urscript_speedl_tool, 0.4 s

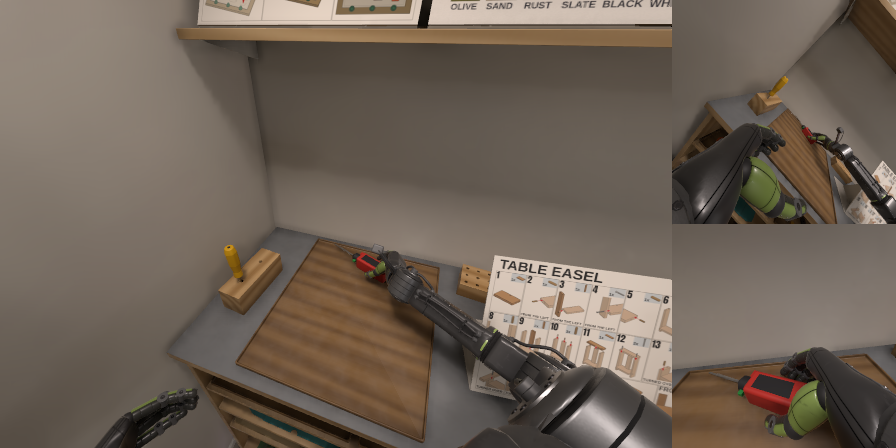R 122 606 607, -49 71 50, 63 -9 77, 60, tips 15 9 124, 21 84 125, 4 85 126, -12 85 122, -28 87 109. L -228 490 150, 94 16 31, 33 -11 -94, 80, tips 15 1 124, 21 -95 125, 4 -95 125, -12 -95 122, -27 -96 106. Base. Head -32 36. Camera 643, 0 59 81, 100 0 0

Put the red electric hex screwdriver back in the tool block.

speedl(in_tool([0.000, 0.000, 0.000, 0.00, 0.00, 0.00]), a=5) # right
rq_move(121) # right
set_thumb([0.000, 0.013, 0.000]) # right
set_index([0.000, -0.013, -0.001]) # right
set_middle([0.000, -0.014, 0.001]) # right
set_ring([0.000, -0.012, 0.000]) # right
set_little([0.001, -0.013, 0.000]) # right
speedl(in_tool([0.000, 0.000, 0.000, 0.00, 0.00, 0.00]), a=5) # left
rq_move(41) # left
set_thumb([0.000, 0.000, 0.000]) # left
set_index([0.000, 0.000, 0.000]) # left
set_middle([0.000, 0.000, 0.000]) # left
set_ring([0.000, 0.000, 0.000]) # left
set_little([0.000, 0.000, 0.000]) # left
set_base([0.000, 0.000, 0.000])
set_head([0.00, 0.00])
